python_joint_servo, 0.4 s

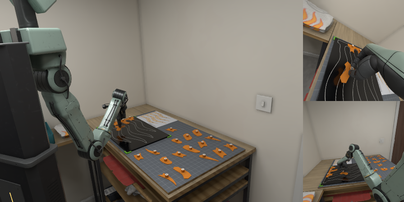R joints 6 13 119 24 -100 -30, 582 41 81, 2 0 -100, 83 56 2, 2, tips 20 41 148, 21 72 150, 8 53 81, -13 50 72. Torso joints 620. Base. Camera -531 -688 628, 88 38 -29, 38 -92 -7
arm.servo_j([0.109, 0.235, 2.073, 0.413, -1.754, -0.518])
arm.gripper.move(0.002)
arm.move_thumb(0.020, 0.041, 0.148)
arm.move_index(0.021, 0.072, 0.150)
arm.move_middle(0.008, 0.053, 0.081)
arm.move_ring(-0.013, 0.050, 0.072)
torso.move(0.620)
base.move(0.000, 0.000, 0.000)

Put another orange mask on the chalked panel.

arm.servo_j([-0.055, 0.414, 1.771, 0.560, -1.745, -0.762])
arm.gripper.move(0.000)
arm.move_thumb(0.020, 0.044, 0.147)
arm.move_index(0.021, 0.069, 0.149)
arm.move_ring(-0.013, 0.050, 0.073)
